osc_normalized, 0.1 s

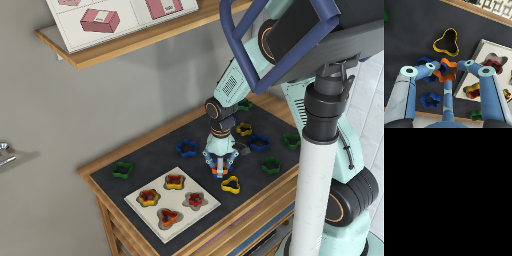R 397 -3 942, 0 -1 -100, 24 97 -1, 40, tips 0 -27 147, 24 14 146, -24 14 147. Base. Camera -254 628 1823, 62 -49 -62, -64 -77 -3

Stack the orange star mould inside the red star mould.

[-0.019, 0.135, -0.006, 0.002, 0.000, 0.035, 0.65, 0.000, 0.000, 0.000, 0.000, 0.000, 0.000, 0.000, 0.000, 0.000, 0.000, 0.000, 0.000]
